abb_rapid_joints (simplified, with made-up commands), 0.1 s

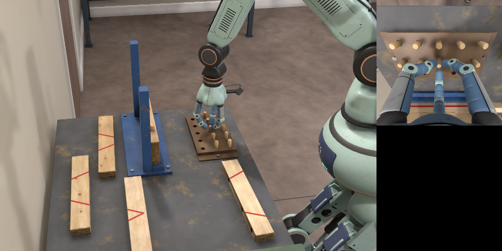R joints 19 34 117 8 22 -96, 388 -147 50, 0 0 -100, 35 94 0, 13, tips 0 -13 147, 12 7 147, -15 8 147. Torso joints 270. Base. Camera 488 1095 876, -2 -83 -56, -100 2 1
MoveAbsJ [19.5,34.1,116.6,8.0,21.7,-96.3], v10, fine, tool0;
g_MoveTo 13.2;
Set_thumb [0.0,-13.2,146.8];
Set_index [11.6,6.9,147.1];
Set_middle [-14.9,8.2,147.1];
Set_torso [270.0];
Set_base [0.0,0.0,0.0];

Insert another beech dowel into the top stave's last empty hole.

MoveAbsJ [19.4,35.3,116.5,8.4,20.6,-96.7], v80, fine, tool0;
g_MoveTo 7.5;
Set_thumb [0.0,-11.9,146.0];
Set_index [8.6,4.9,146.1];
Set_middle [-11.9,7.2,146.1];
Set_base [-0.2,0.0,0.0];
